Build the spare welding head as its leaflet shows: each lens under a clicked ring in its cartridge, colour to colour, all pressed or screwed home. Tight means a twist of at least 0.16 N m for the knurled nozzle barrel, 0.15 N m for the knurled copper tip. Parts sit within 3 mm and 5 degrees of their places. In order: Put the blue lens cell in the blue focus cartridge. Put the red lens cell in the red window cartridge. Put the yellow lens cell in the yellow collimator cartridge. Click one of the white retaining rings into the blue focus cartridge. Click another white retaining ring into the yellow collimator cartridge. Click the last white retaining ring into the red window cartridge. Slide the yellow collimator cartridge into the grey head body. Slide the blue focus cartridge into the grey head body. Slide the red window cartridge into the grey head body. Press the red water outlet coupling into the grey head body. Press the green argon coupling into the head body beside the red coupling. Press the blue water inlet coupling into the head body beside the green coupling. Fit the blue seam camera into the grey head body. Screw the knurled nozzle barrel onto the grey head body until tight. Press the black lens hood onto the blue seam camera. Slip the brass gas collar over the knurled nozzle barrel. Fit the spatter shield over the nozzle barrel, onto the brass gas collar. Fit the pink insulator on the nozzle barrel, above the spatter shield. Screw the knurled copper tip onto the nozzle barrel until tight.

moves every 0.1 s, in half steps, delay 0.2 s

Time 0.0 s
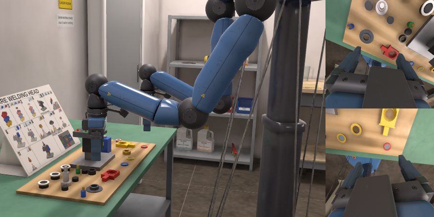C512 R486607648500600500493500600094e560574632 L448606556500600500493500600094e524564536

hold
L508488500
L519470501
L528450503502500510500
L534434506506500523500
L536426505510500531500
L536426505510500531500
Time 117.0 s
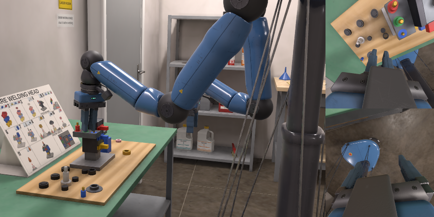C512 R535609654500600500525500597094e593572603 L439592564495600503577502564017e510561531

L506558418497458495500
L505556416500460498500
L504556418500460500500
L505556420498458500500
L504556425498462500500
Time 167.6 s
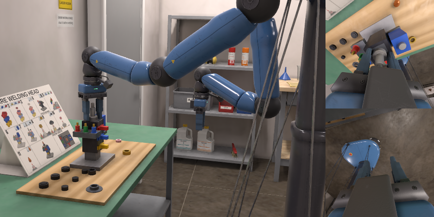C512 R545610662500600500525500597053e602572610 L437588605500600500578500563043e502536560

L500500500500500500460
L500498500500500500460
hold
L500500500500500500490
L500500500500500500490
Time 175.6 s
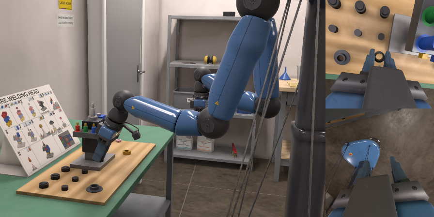C512 R545610661500600500525500597053e602572610 L450612575461591512528500596027e542571530

L538420560500514498500
L536418561500514498500
L530420562500516500500
L510426572500518500500
L485438578500518498500
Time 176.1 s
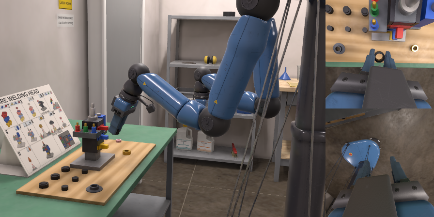C512 R545610662500600500525500597053e602572610 L460590591463591516540500592027e539569537

L456458577501516498500
L432478575502516500500
L421492570500514502500
L421500561500512502500
L439510544502510501500
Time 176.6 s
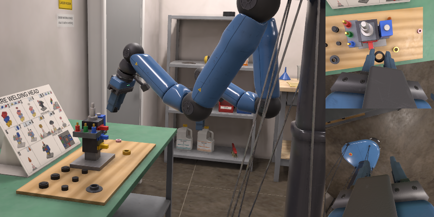C512 R545610662500600500525500597053e602572610 L451578611466592522554500584027e523557552

L463518526502506501500
L485514512
L495504503
hold
hold
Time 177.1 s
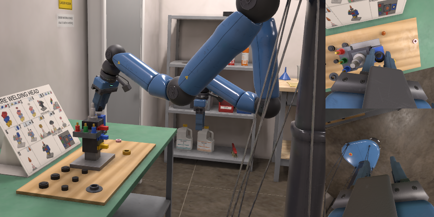C512 R545610662500600500525500597053e602572610 L439581620467591524559500581027e516551557

L500506498
L500512498500502500500
L500514500
L500514500
L502512500
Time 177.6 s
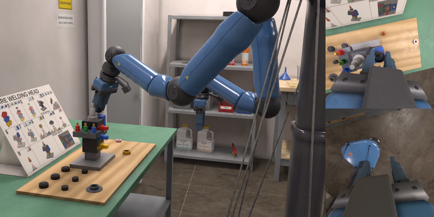C512 R545610662500600500525500597053e602572610 L439583620467591524560500580027e517551556

L502512500
L500508500
hold
hold
L500508500
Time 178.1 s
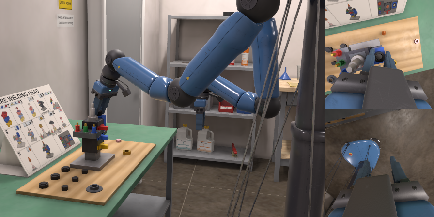C512 R545610661500600500525500597053e602572610 L439585620467591525560500580027e517552556

L500512500
L500518500
L500520500
L500522498
L500520498
L500512500
L500504500
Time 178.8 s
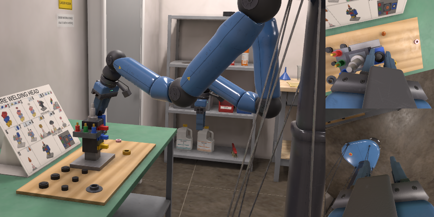C512 R545609661500600500525500597053e602572610 L439585620466591525560500580027e517552555

hold
hold
hold
L500504500500500498510
L500504500500500498507
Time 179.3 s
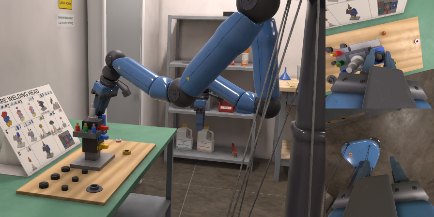C512 R545610661500600500525500597053e602572610 L439585620467591525560500580027e517552556

hold
L500500500
hold
hold
hold
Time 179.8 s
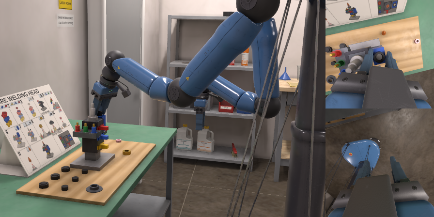C512 R545610662500600500525500597053e602572610 L439586620468591525560500580034e517552556

hold
L500484500
L500468500500500500509
L510458506498502499500
L524458513497504497500
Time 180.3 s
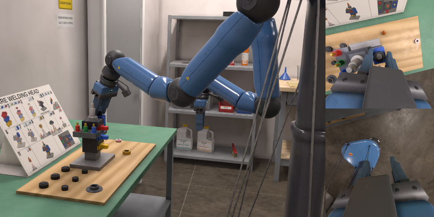C512 R545610662500600500525500597053e602572610 L439583620468591525560500580034e517551556

L550484525495508495500
L571520536492514492500
L571550538491516488500
L562568532491516488500
L550580525491516490500
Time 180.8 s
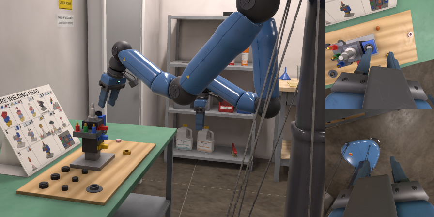C512 R545610661500600500525500597053e602572610 L451581626474594522566500575043e520551560

L542588518491516490500
L534592514492514492500
L528592512494512493500
L523592509495508495500
L516588506498506499500
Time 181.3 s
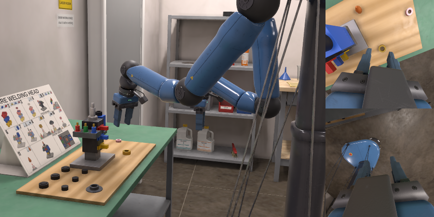C512 R545610661500600500525500597053e602572610 L463605632486598517576500565043e524552562

L509572504500504500500
L502552501500502500500
L500526500
hold
hold
